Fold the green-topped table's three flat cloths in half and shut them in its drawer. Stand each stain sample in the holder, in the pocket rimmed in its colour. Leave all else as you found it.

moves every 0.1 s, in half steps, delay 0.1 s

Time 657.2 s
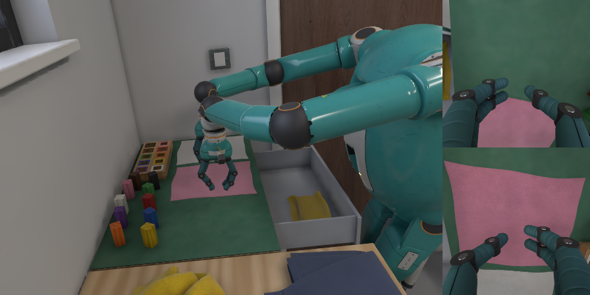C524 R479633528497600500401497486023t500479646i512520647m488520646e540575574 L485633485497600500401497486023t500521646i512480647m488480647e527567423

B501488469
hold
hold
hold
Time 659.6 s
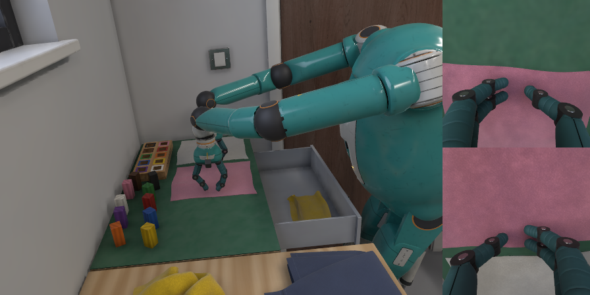C524 R478648549500600500400500499023t500479646i512520647m488520646e547580578 L478648505502600500400502499023t500521646i512480647m488480647e523575448

hold
R500500500
hold
hold
R500504500 L500502500
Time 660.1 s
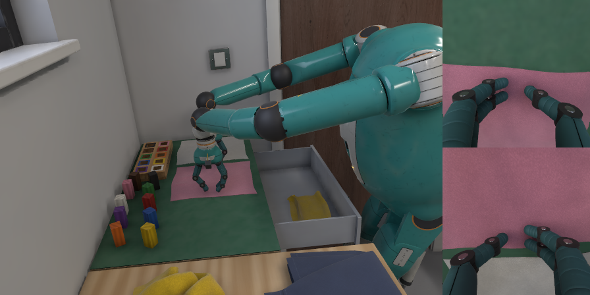C524 R478649549499600500400499499023t500479646i512520647m488520646e547580577 L478649505502600500400502499023t500521646i512480647m488480647e523575448

R500506500 L500506500
R500508500 L500508500
R500506500 L500508500
R500506500 L500508500
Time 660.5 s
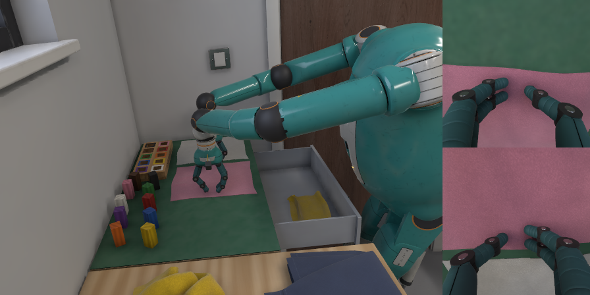C524 R478650549499600500400499499023t500479646i512520647m488520646e547581577 L478650505502600500400502499023t500521646i512480647m488480647e523575449

R500508500 L500508500
L500510500
R500508500
Ri500500499
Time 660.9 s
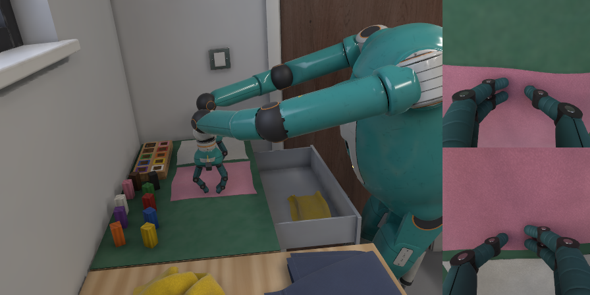C524 R478650549499600500400499499023t500479645i512520647m488520646e547581576 L478650505502600500400502499023t500521645i512481646m488480647e524576449

Rt500501500
L500508500
Ri500499500
Rt500499500m500499500 L500506500i500500501
hold
Lt500499500
hold
Rt500505499i500496499m500496499 Lt500496500i500504500m500504500
Rt500511496i500492497m500491497 Lt500495500i500505500m500505500
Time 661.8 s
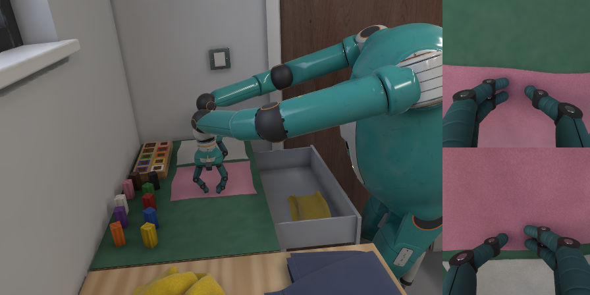C524 R478650549499600500400499499023t500479645i512519646m488520646e547581576 L478650505502600500400502499023t500521646i512481647m488481647e524576449

Rt500517494i500488496m500487496 Lt500495500
Ri500490497 Lt500494500i500506500m500506500
Rt500508497i500493498m500490497 L497506499t500494500i500501500m500506500
Rt500505499i500494499m500493498 Lt500494500m500506500
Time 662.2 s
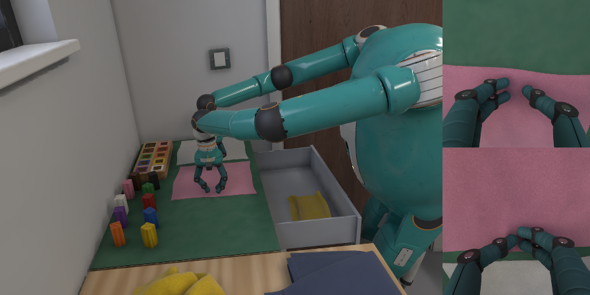C524 R478651549499600500400499499000t500495639i512508643m488509643e547581577 L479650505502600500400502499016t500516646i512482647m488485647e524576449

R498502501t500493506i500503504m500503504 L497506499500500500500t500494499m500507499
R498504501t500493506m500504504 Lt500494499m500502499
R498506501t500496504i500502503m500502503 Lt500494500
R500510500t500500502i500500502m500500502 Lt500495500
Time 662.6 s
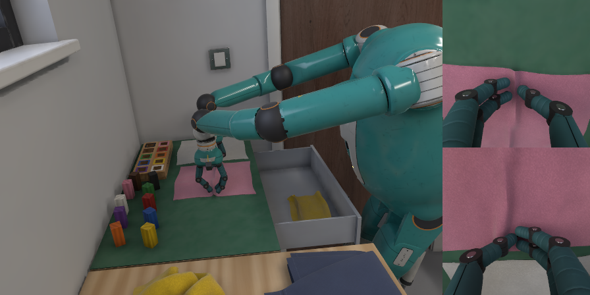C524 R478651549499600500400499499000t500493643i512507645m488507645e547581577 L479650505502600500400502500007t500509645i512483647m488487647e524576449

Rt500501502i500499502m500499502 L498508501t500495500
Rt500502502i500498502m500498502 Lt500494499
R500510500t500503501i500497501m500497501 L500510500t500496498i500504499m500503499
Rt500504500i500496500m500496500 Lt500490495i500510497m500508497
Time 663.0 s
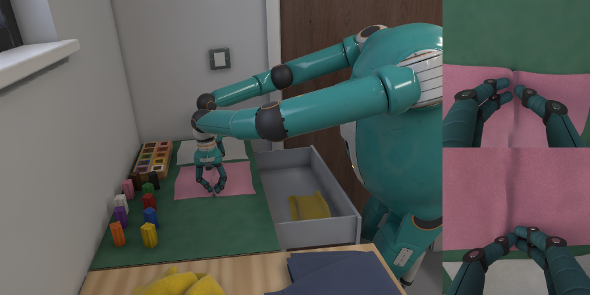C524 R478650549499600500400499499000t500493646i512505647m488505647e547581577 L478650505501600500400501499004t500506646i512482647m488487646e524575449

R500512500t500506500i500495500m500495500 Lt500485492i500515495m500512496
R500510500t500508496i500494497m500494497 Lt500485492i500514495m500512495
R500508500t500514493i500488495m500489495 Lt500486492
Rt500519490i500485493m500486493
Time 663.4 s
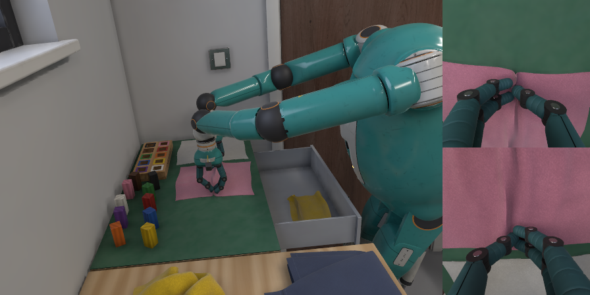C524 R478650549499600500400499499000t500496646i512503647m488502646e547581577 L478651505502600500400502499000t500502644i512487646m488490646e524576450

Rt500517491 L499504498
hold
L500504500499500498500
hold
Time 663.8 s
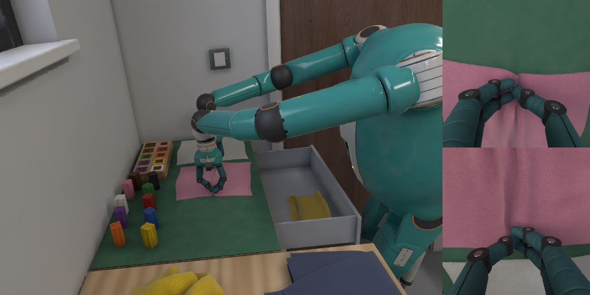C524 R478650549499600500400499499000t500498645i512499646m488500646e547581577 L478651505502600500400502499000t500502644i512489645m488490646e524576449

hold
R500502500
R500498500
R500492500
R500488500i500489494
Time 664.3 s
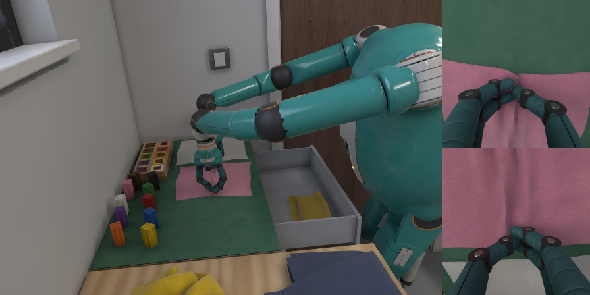C524 R478650549499600500400499499000t500499644i512499646m488500646e547581577 L478651505503600500400503499000t500502644i512489645m488490646e524576450

R500486500
R500490500
Rt500496501i500505501m500504501
hold
